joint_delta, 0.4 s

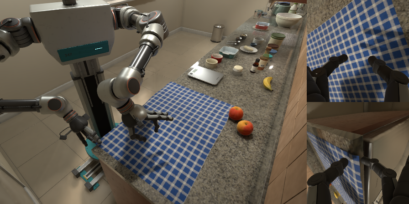R joints 70 46 -99 120 -155 49 71, 515 -109 914, 59 39 -71, -65 -28 -70, 25, tips 0 -29 145, 23 101 131, 0 13 147, -23 103 129. L joints 98 2 -114 58 -99 83 -38, 692 82 1043, 31 40 -86, -1 -91 -42, 40, tips 0 30 145, 23 -102 129, 0 -28 147, -23 -101 131. Torso joints 792. Base. Camera 1060 -111 1569, -66 38 -65, 50 87 0

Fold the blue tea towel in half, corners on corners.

R506499502499510501495493t500500500i500502498m500492500r500499500 L500500500500500500500499t500500500i500500500m500500500r500498498 B500500500
